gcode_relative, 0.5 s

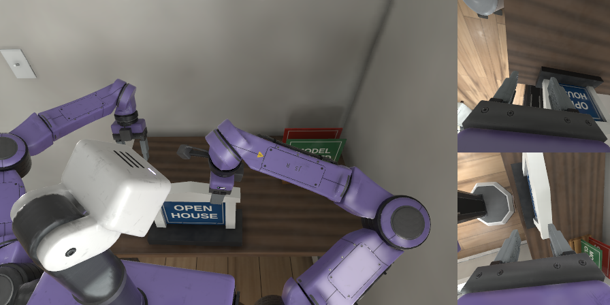R 367 -93 308, 16 17 -97, 98 9 18, 56. L 542 212 181, -33 -8 -94, 15 -99 4, 60. Base. Camera -64 -187 939, 66 10 -75, 14 -99 -1

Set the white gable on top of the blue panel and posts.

T1 G91 G1 X-8.9 Y-16.5 Z5.7 A-0.5 B-2.1 C-0.7 S56.0
